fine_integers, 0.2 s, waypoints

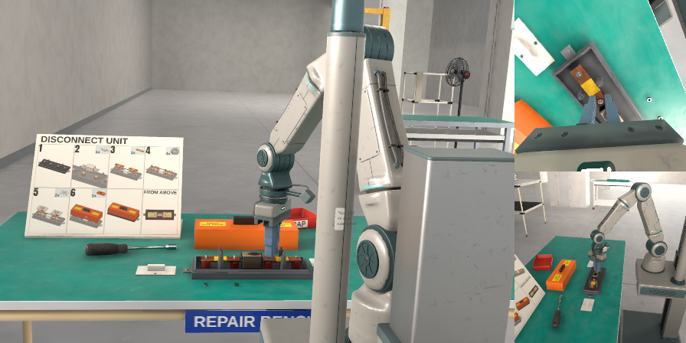R 432 164 905, -1 0 -100, -85 52 1, 16. Base. Camera -860 358 1339, 98 -12 -18, -11 -99 4
43171,16377,90495,15371,-27353,-103,1601,0,0,0

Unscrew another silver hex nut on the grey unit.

43174,16390,89985,15374,-27359,-96,1601,5,1,-3
